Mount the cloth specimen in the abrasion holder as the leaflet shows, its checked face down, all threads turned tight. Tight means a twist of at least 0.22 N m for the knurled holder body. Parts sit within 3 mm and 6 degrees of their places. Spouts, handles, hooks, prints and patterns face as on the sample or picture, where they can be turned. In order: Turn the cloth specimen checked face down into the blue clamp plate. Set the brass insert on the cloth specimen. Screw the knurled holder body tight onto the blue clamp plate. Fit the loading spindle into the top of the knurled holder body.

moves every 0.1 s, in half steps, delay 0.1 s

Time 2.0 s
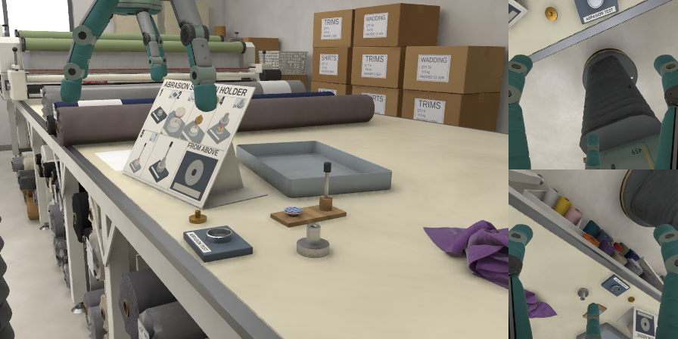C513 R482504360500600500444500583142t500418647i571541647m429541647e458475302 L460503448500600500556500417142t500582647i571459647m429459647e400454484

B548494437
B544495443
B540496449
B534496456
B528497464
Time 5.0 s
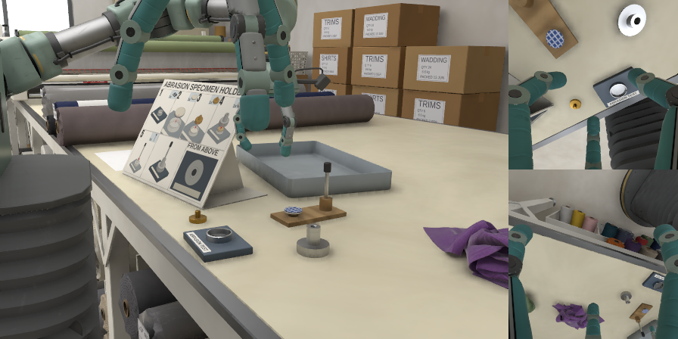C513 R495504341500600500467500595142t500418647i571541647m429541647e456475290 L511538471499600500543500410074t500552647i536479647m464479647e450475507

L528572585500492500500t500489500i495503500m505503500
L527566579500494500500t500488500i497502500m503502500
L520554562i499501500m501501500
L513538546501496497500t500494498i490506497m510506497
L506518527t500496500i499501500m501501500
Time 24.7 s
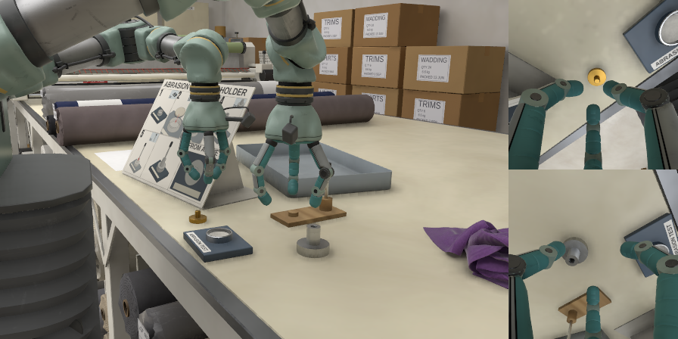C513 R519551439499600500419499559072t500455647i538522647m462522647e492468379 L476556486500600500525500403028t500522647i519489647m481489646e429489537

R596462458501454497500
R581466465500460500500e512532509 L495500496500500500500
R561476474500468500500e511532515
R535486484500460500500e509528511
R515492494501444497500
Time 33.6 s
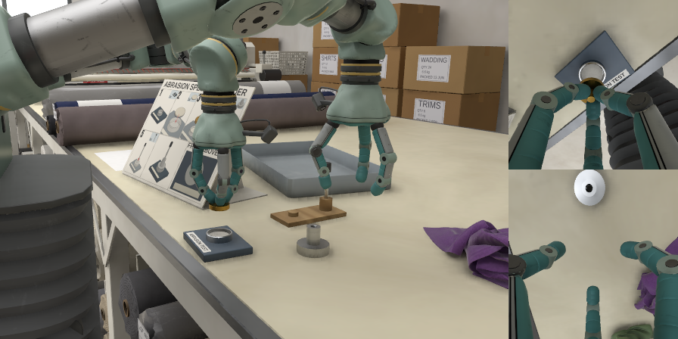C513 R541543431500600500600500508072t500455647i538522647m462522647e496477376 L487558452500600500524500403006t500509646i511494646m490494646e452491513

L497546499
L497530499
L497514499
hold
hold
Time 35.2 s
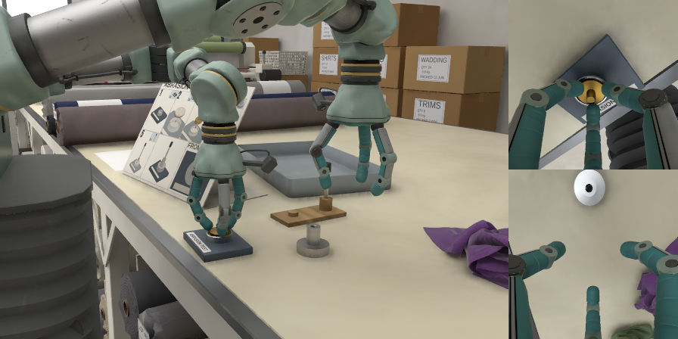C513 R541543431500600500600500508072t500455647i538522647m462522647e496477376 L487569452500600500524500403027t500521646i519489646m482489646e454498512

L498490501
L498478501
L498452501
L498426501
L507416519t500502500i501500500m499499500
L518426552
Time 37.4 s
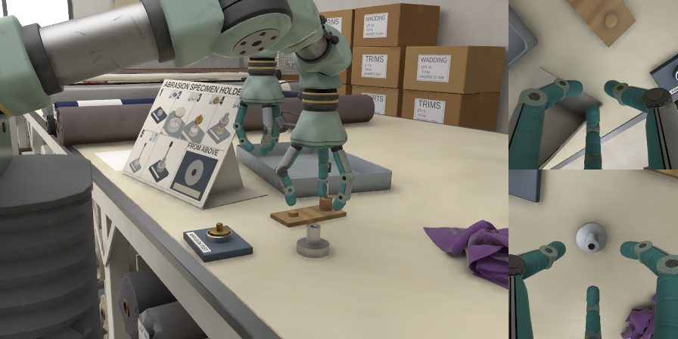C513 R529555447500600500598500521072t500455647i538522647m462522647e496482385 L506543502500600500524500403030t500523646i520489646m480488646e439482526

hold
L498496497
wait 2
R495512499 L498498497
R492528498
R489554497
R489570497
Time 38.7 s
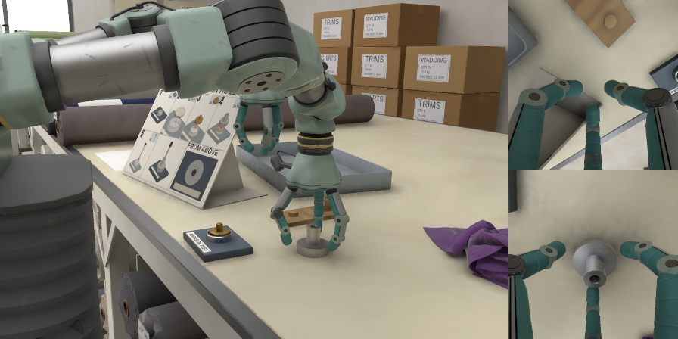C513 R527574447500600500598500521072t500455647i538522647m462522647e499494385 L506543501500600500524500403030t500523646i520489646m480488646e439482526

R499508498
hold
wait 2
Rt500504500i496498500m504498500
Rt500512500i489494500m511494500
Rt500512500i489494500
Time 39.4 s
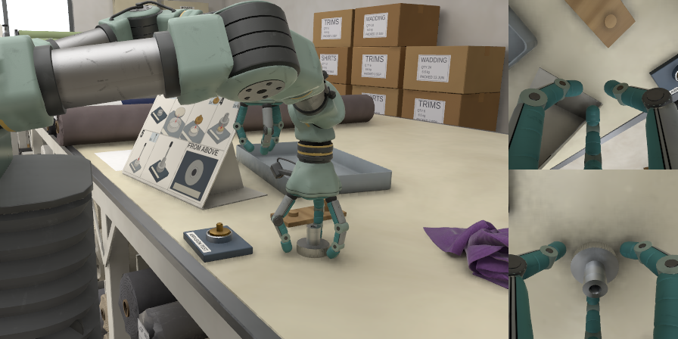C513 R528576447500600500598500521069t500457647i537521647m463521647e499495385 L506543501500600500524500403030t500523646i520489646m480488646e439482526

Rt500512500i489493500m511494500
Rt500502499i496497498m504498498
Rt500508497i486492495m514493495
Rt500517493i475486488m525486488
Rt500523490i470484484m530484485
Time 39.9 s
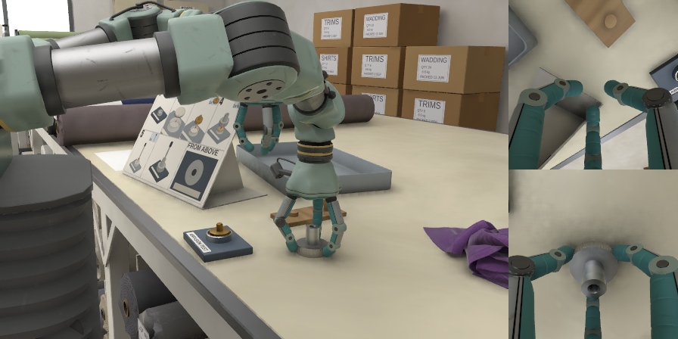C513 R527576447500600500598500521051t500467646i530516647m470517647e499495385 L506543501500600500524500403030t500523646i520489646m480488646e439482526

Rt500522491
Ri471485485m529485486
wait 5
R499494498
hold
hold
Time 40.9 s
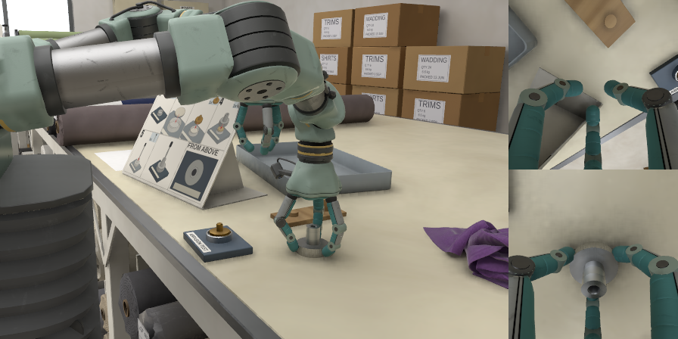C513 R528576447500600500598500521050t500468646i529516646m470516646e499495385 L506543501500600500524500403030t500523646i520489646m480488646e439482526

hold
R496480498
R495464499500498500500e494478506
R477442500500488500500
R454430504500478500500
R430428506500466500500
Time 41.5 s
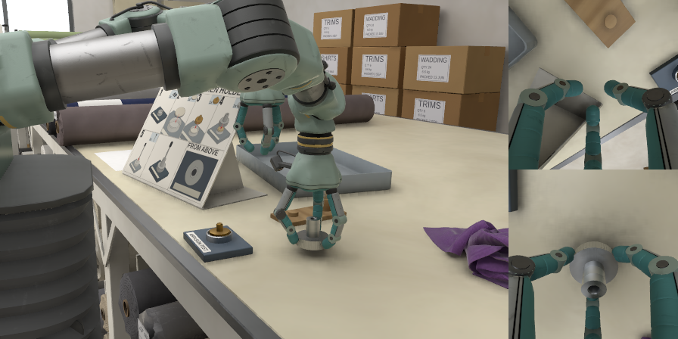C513 R527571447500600500597500523050t500468646i529516646m470516646e498491385 L506543501500600500524500403030t500523646i520489646m480488646e439482526

R415434510500460500500
R409442511500456500500
R408444512501456502500
R407444510499456503500
R407442510499456503500
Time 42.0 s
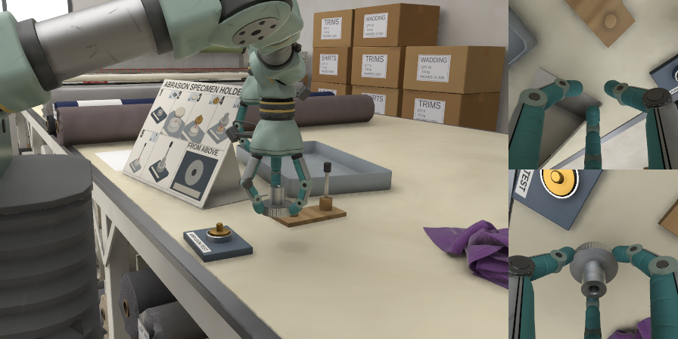C513 R508556450500600500585499553050t500468646i529516646m470516646e495476382 L506543501500600500524500403030t500523646i520489646m480488646e439482526

R407444510500456500500
R411446510500456500500
R426456508500464500500
R446466506500474500500
R469480502500486500500
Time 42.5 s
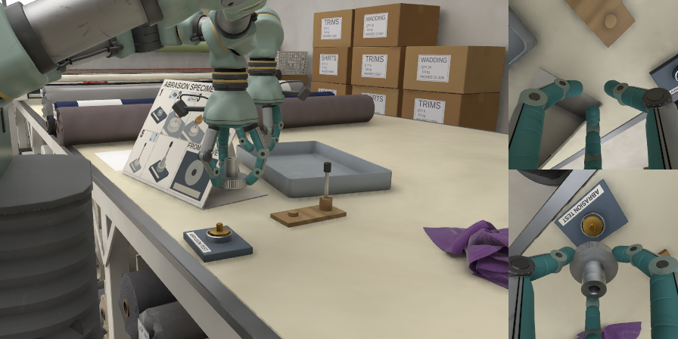C513 R490546452500600500566500575050t500468646i529516646m470516646e491469384 L506543501500600500524500403030t500523646i520489646m480488646e439482526

Rm530486486
hold
hold
R499496498501500502500
hold
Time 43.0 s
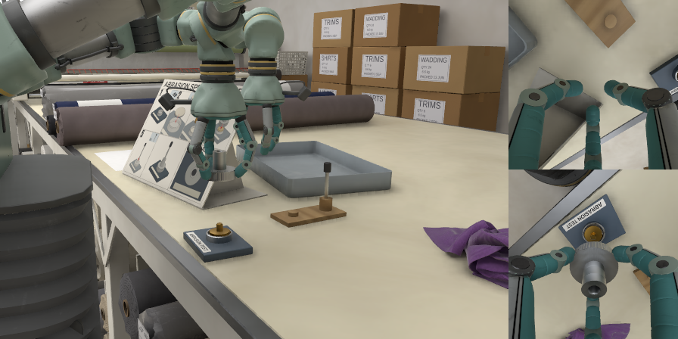C513 R487544452500600500561500579050t500468646i529516646m471516646e490467384 L506543501500600500524500403030t500523646i520489646m480488646e439482526

R499504498
R498516497
R498538497
R496562498
R497580499
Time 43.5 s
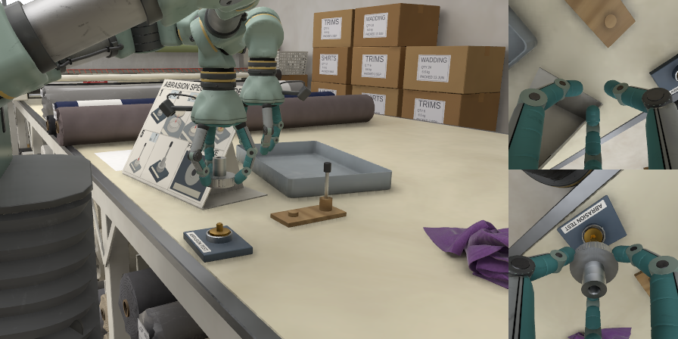C513 R486550452500600500561500579050t500468646i529516646m471516646e492471385 L506543501500600500524500403030t500523646i520489646m480488646e439482526

R496590498
R498584497
R498574497
R499556498
R499540498
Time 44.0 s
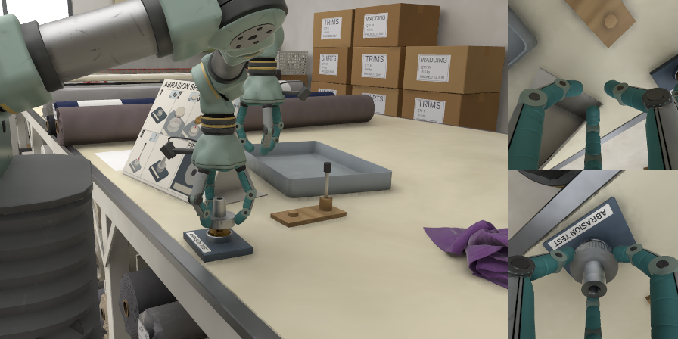C513 R486568452500600500561500579049t500468646i529516646m471516646e495482388 L506543501500600500524500403030t500523646i520489646m480488646e439482526

R499522498
R499508498
hold
hold
R499504498500520500500
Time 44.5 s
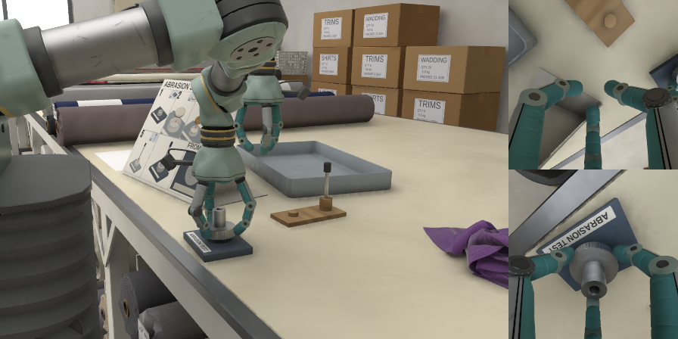C513 R486571452500600500561500579049t500468646i529516646m471516646e496484388 L506543501500600500524500403030t500523646i520489646m480488646e439482526

R499502498500544500500
R499502498500578500500i471486486
R499502498500604500500
R499504498500622500500
R499504498500630500500
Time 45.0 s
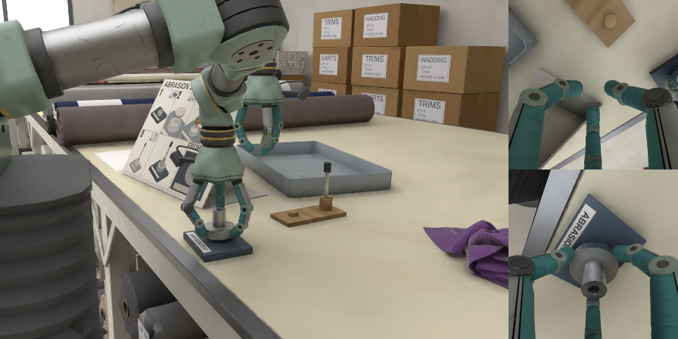C513 R486571453500600500594500534049t500468646i529516646m471516646e496485388 L506543501500600500524500403030t500523646i520489646m480488646e440482526

R499502498500632500500
R499502498500632500500
R499504498500632500500
R500504500500632500500e503512501
R499502498500632500500
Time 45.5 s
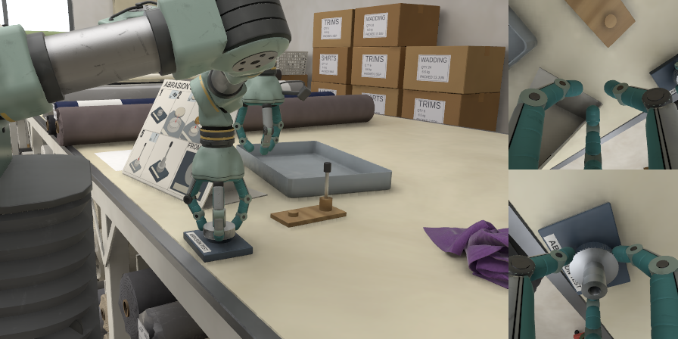C513 R486571453500600500580500440049t500468645i529516646m471517646e497487388 L506543501500600500524500403030t500523646i520489646m480488646e440482526

R501502497500630500500
R501502497500630500500
R501504497501630502500
R501504497500632500500
R501504497500632500500
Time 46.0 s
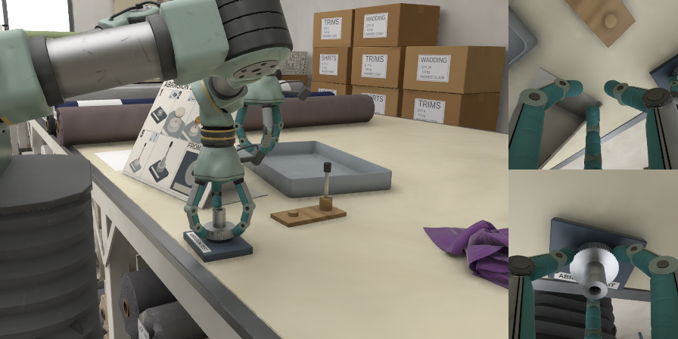C513 R486571453500600500505500400049t500469645i529517646m471517646e497489387 L506543501500600500524500403030t500523646i520489646m480488646e440482526

R501502497500632500500
R501502497500632500500
R500504496500632500500t500520493i470486486
R500504496500630500500
R498502497500630500500
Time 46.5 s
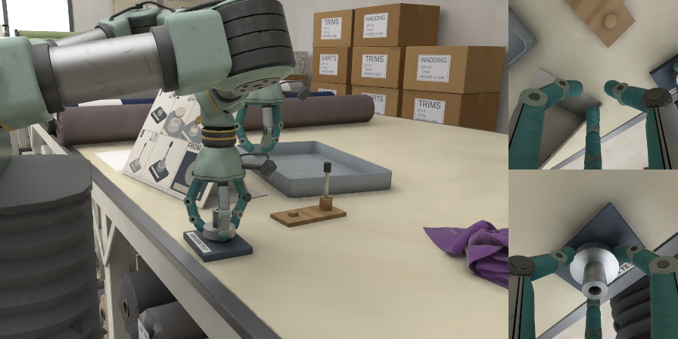C513 R487571453500600500414500449049t500469645i529517646m471517646e499493386 L506543501500600500524500403030t500523646i520489646m480488646e440482526

R498502497500630500500
R498504497500632500500
R498504497500632500500
R498504497500632500500
R498502497500630500500
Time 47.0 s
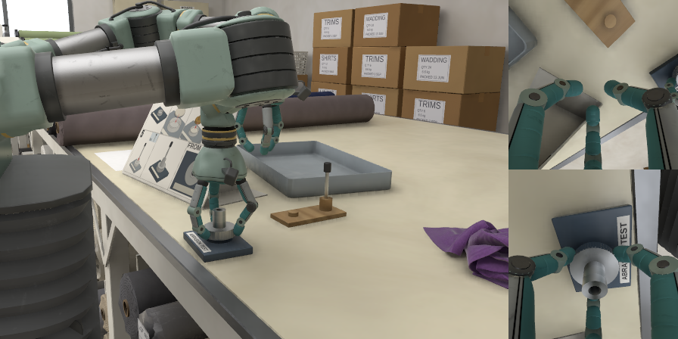C513 R487571453500600500410500543049t500469646i529517646m471517646e500498385 L506543501500600500524500403030t500523646i520489646m480488646e440482526

R498504497500630500500
R498504497500628500500
R499504498500610500500
R499502498500586500500
R499502498500552500500
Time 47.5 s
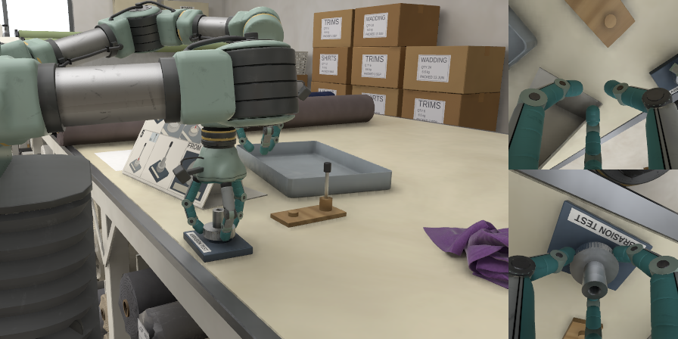C513 R487571452500600500475500597049t500468646i529517646m471517646e500504384 L506543501500600500524500403030t500523646i520489646m480488646e439482526

hold
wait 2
R499500498t500515495i476490491m523488491
R499498498500496500500t500505499i491496498m508496498
R499498498500482500500t500499500i501500500m499500500
R499498498500460500500t500498500i502501500m499501500
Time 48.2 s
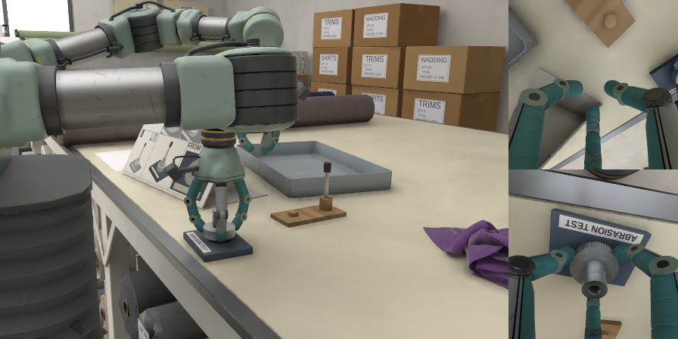C513 R486571452500600500484500599051t500468646i529517646m470517646e501504384 L506543501500600500524500403030t500523646i520489646m480488646e440482526

R499498498500426500500t500497500i503501500m498502500
R499498498500394500500t500496500i503502500m497502500
R499496498500374500500t500493500i505503500m495504500
R499496498500368500500i504502500m496503500
R499496498500368500500m497502500
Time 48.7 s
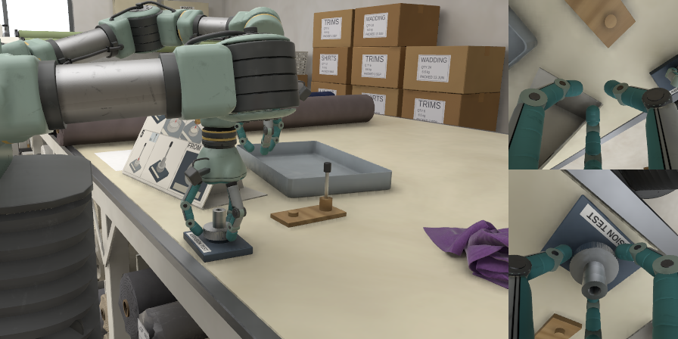C513 R487571452500600500426500568063t500461646i534520646m466520646e500500384 L506543501500600500524500403030t500523646i520489646m480488646e439482526

R500498500500366500500
R500498500500366500500
R497496499500366500500
R497496499502366499500
R497496499502366499500
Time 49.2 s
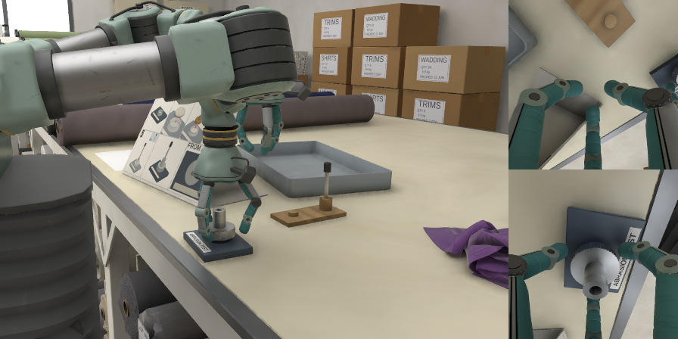C513 R487571453500600499401500483067t500459646i536520646m464521646e499495386 L506543501500600500524500403030t500523646i520489646m480488646e439482526

R497498499500368500500
R497498499500368500500
R498498497500366500500
R498496497500366500500
R498496497500366500500
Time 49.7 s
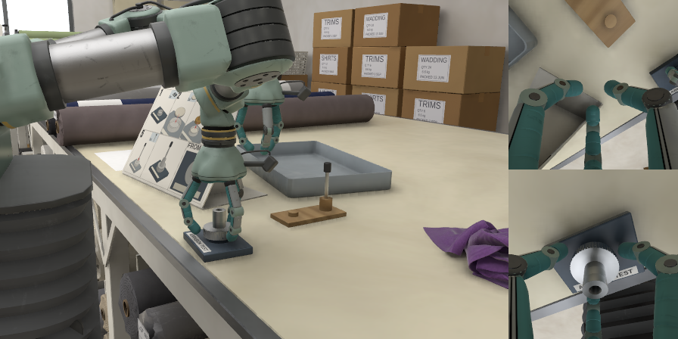C513 R487571453500600500472500404067t500459646i536520646m464521646e498490387 L506543501500600500524500403030t500523646i520489646m480488646e439482526

R497496499500366500500
R497496499500366500500
R496498498500366500500
R498498497500368500500
R498498497501368502500
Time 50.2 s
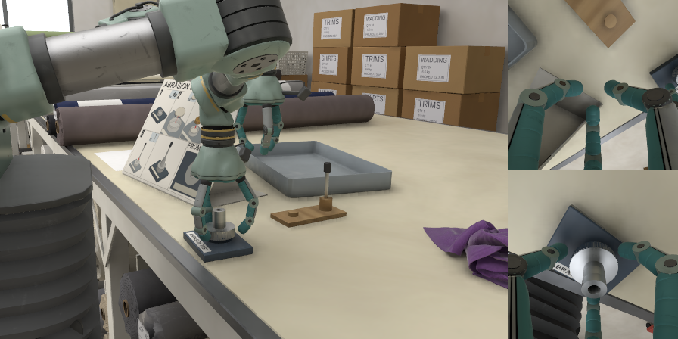C513 R486571453500600500559500419067t500459646i536520646m464521646e497487388 L506543501500600500524500403030t500523646i520489646m480488646e439482526

R498496497500368500500
R498496497500366500500
R498496497500366500500
R500498496500366500500
R501498497500366500500
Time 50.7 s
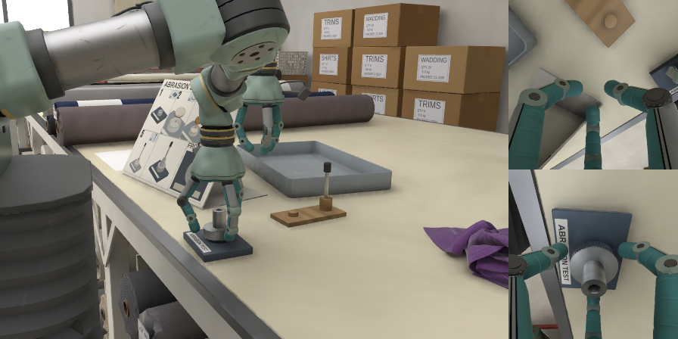C513 R486571453500600500600500507067t500459646i536520646m464521646e496484388 L506543501500600500524500403030t500523646i520489646m480488646e439482526

R501498497500370500500
R498496497500388500500
R498496497500414500500
R498498497500450500500
R499498498500478500500
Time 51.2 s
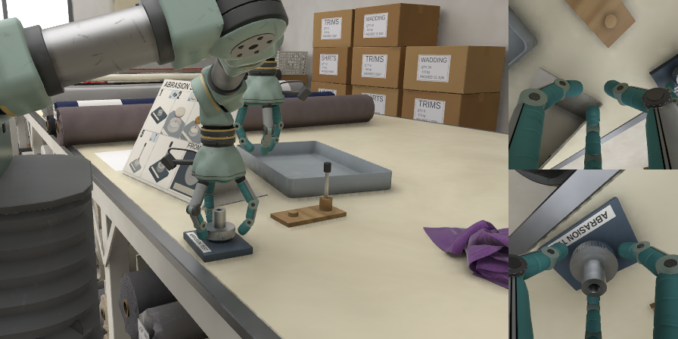C513 R486570452500600500557500582067t500459646i536520646m464521646e495483388 L506543501500600500524500403030t500523646i520489646m480488646e439482526

R499498498500494500500
hold
hold
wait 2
Rt500508500i493496500m507496500
Rt500511500i490495500m510494500
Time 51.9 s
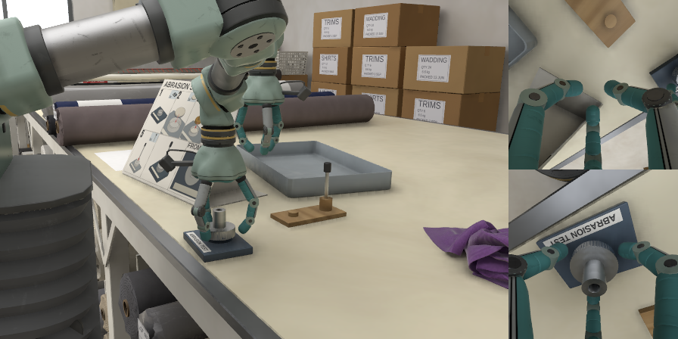C513 R486570452500600500548500588067t500459646i536520646m464521646e495483389 L506543501500600500524500403030t500523646i520489646m480488646e439482526

Rt500511500i490495500m510494500
Rt500501500i497498499m503498499
Rt500509497i486492495m513492495
Rt500518493i475486489m524486489
Rt500522491i471483485m529484486
hold
R499498498500512500500i472484486
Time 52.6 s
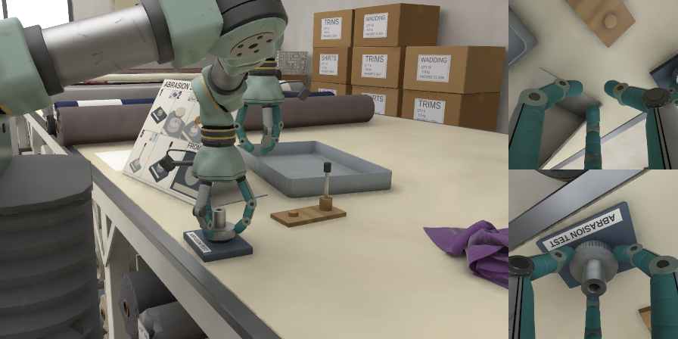C513 R486570452500600500548500588050t500468646i529516646m471516646e495483389 L506543501500600500524500403030t500523646i520489646m480488646e439482526

R499498498500534500500m527485487
R497498499500566500500
R497498499500598500500
R497498499500622500500
R497498499500632500500
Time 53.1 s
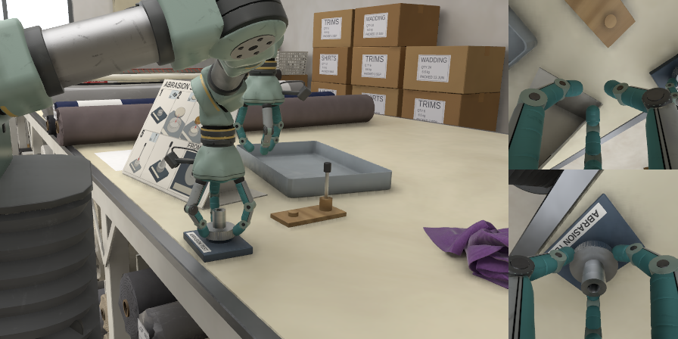C513 R486570452500600500580500560049t500468645i529516646m472516646e495483389 L506543501500600500524500403030t500523646i520489646m480488646e439482526

R497498499500636500500
R497498499502636499500
R499498498502636499500
R500498500502636499500
R500498500501636502500
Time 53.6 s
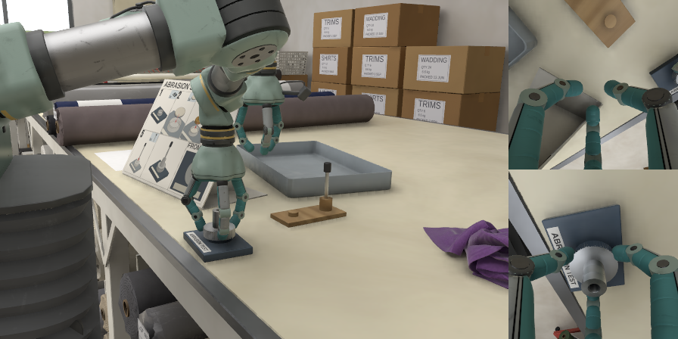C513 R486570453500600499588500453049t500468645i529516646m472516646e496486388 L506543501500600500524500403030t500523646i520489646m480488646e439482526

R500498500502636499500
R500498500502636499500
R500498500502636499500
R500500500500636500500
R502500499500636500500
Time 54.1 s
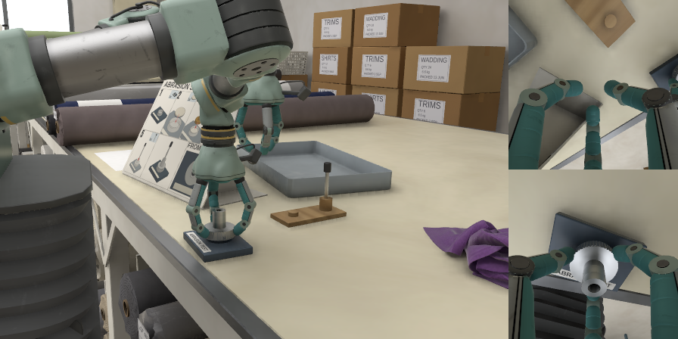C513 R486571453500600500516500401049t500468645i529516646m472517646e497488387 L506543501500600500524500403030t500523646i520489646m480488646e439482526

R502500499500636500500
R501498497501636497500
R501500497501634497500
R501500497499634498500
R501500497500636500500i471485486
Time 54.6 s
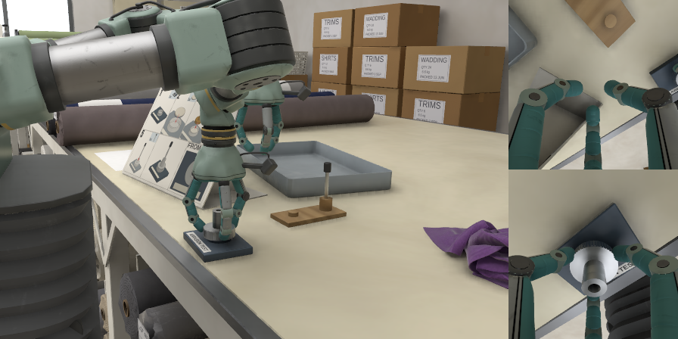C513 R486571453500600500424500435049t500468645i529516646m472517646e498492386 L506543501500600500524500403030t500523646i520489646m480488646e439482526

R501500497500636500500
R500500496499636498500
R500500496499636498500
R498500497499636498500
R498500497499636498500
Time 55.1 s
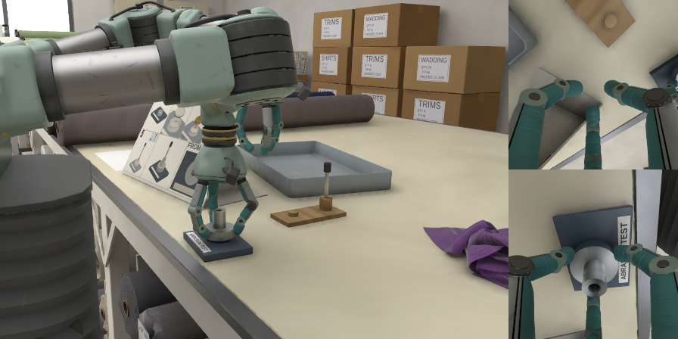C513 R487571453500600500409500542049t500468645i529516646m472517646e500498385 L506543501500600500524500403030t500523646i520489646m480488646e439482526

R498500497500636500500
R498500497500636500500
R498500497500624500500
R498500497498602501500
R498500497498570501500
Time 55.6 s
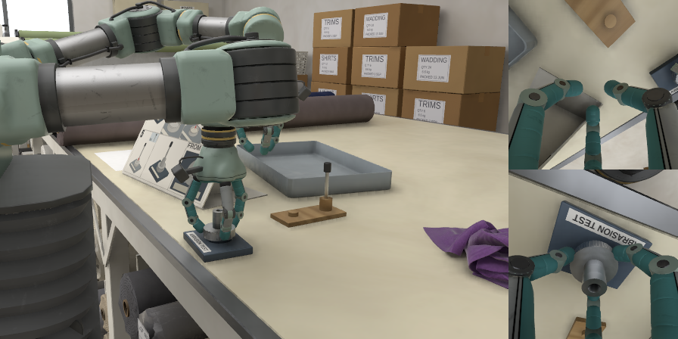C513 R487571452500600501475499597049t500468645i529516646m472517646e500503384 L506543501500600500524500403030t500523646i520489646m480488646e439482526

hold
hold
R498500497500502500500
hold
hold
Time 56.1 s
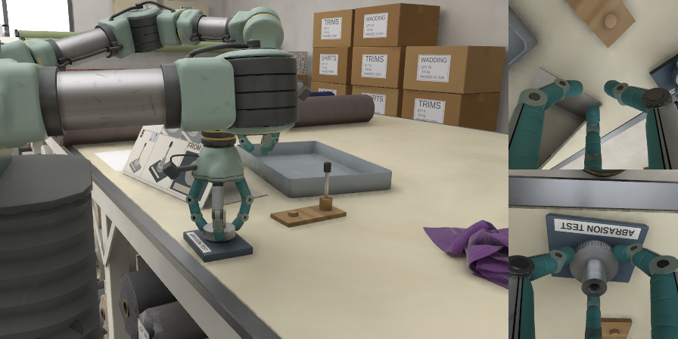C513 R487571452500600501498499600049t500468645i529516646m472517646e501505384 L506543501500600500524500403030t500523646i520489646m480488646e439482526

hold
R499498498t500510497i484492495m514492495
R499496498498496501500t500501500i499500500m501500500
R499496498498482501500t500499500i501501500m499501500
R498496497500460500500t500498500i502501500m498501500
R499496498500426500500t500497500i502501500m497501500
R499496498500396500500t500494500i504502500m495503500
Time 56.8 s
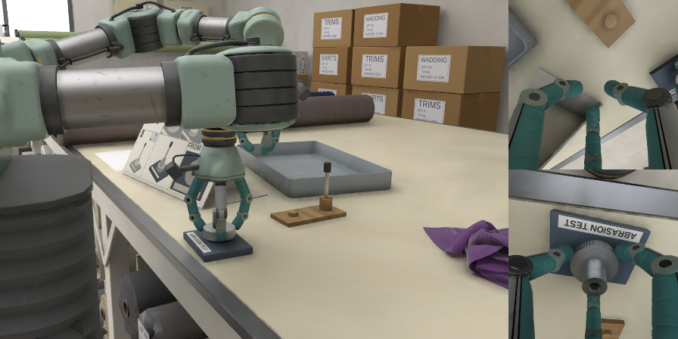C513 R487571452500600500478500597056t500465646i533518647m469518646e500504384 L506543501500600500524500403030t500523646i520489646m480488646e439482526

R497498499500378500500i504503500m494503501
R499498498500372500500t500495501i503502500m496502501
R499498498500372500500
R499498498500370500500
R498498501500370500500
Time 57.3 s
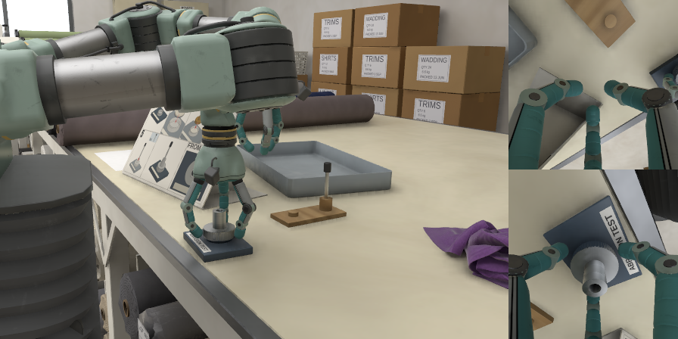C513 R487571452500600500408500539066t500459647i536520647m464521647e500498385 L506543501500600500524500403030t500523646i520489646m480488646e439482526

R497498499500370500500
R497496499500372500500
R497496499500370500500
R499498498500370500500
R499498498500370500500
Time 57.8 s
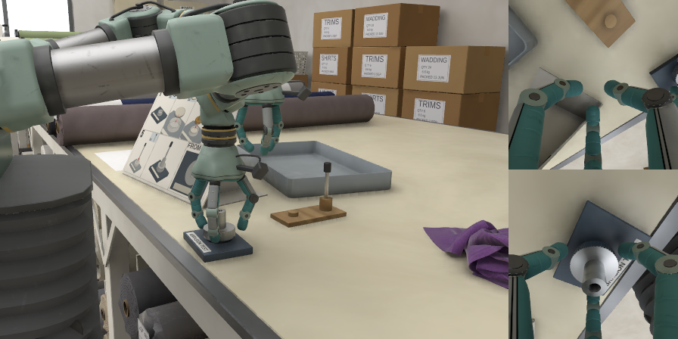C513 R487571453500600500417500444067t500459647i536520647m464521647e498493386 L506543501500600500524500403030t500523646i520489646m480488646e439482526

R499498498500372500500
R497496499501370502500
R496498498501370502500
R496498498500370500500
R498498497502370499500
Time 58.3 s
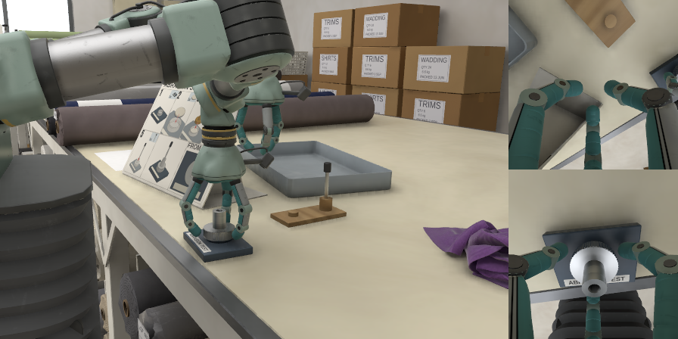C513 R486571453500600500500500400067t500459647i536520647m464521647e497489387 L506543501500600500524500403030t500523646i520489646m480488646e439482526

R496498498500370500500
R498498497500372500500
R499498498500372500500
R499496498500372500500
R498498497500370500500
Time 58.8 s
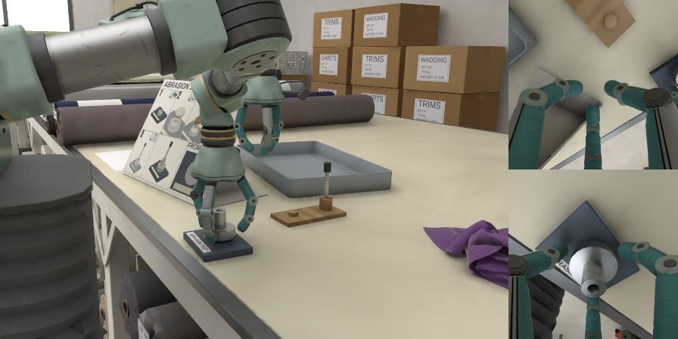C513 R486571453500600500583500444067t500459647i536520647m464521647e496486388 L506543501500600500524500403030t500523646i520489646m480488646e439482526

R498498497500370500500
R498498497500370500500
R498498497500370500500
R498498497500374500500
R498498497500392500500
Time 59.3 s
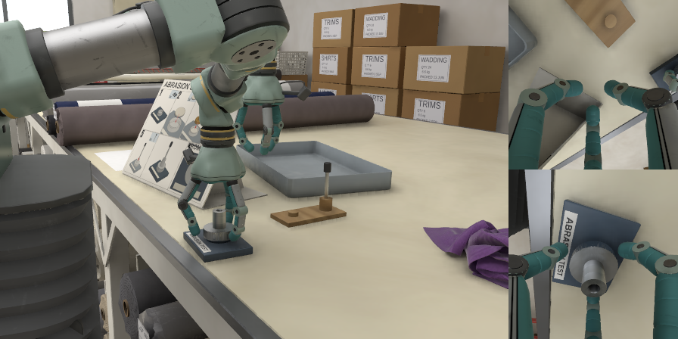C513 R486571453500600500596500529067t500459647i536520647m464521647e496484388 L506543501500600500524500403030t500523646i520489646m480488646e439482526

R499498498500418500500
R499498498500450500500
hold
hold
hold
